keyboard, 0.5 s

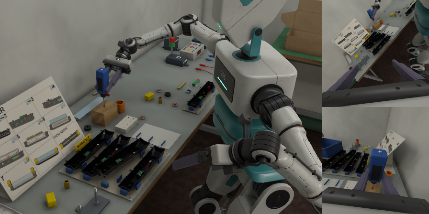R -233 842 1537, -42 44 -79, -89 0 47, 42. L 118 722 879, -53 67 53, 84 34 41, 128. Base. Camera 1009, 1 52 86, 100 -3 0

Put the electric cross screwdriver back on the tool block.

R> d1 f24 x10
